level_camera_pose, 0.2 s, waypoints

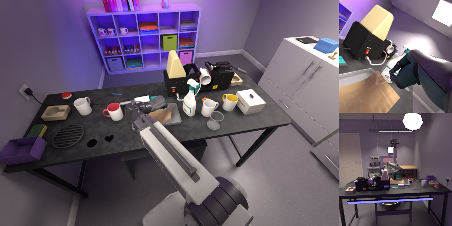R -32 618 614, 44 82 37, 66 -57 49, 0, tips 16 41 121, 25 48 119, 4 34 115, -7 28 63, -17 31 56. Base. Camera 757, 0 74 67, 100 0 0
R492655403544582537566443549000t500500500i500500500m500500500r500500500l500500500 B500500500

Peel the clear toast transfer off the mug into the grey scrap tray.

R493663403544582536565443551000t502517492i495492496m501504503l501500500
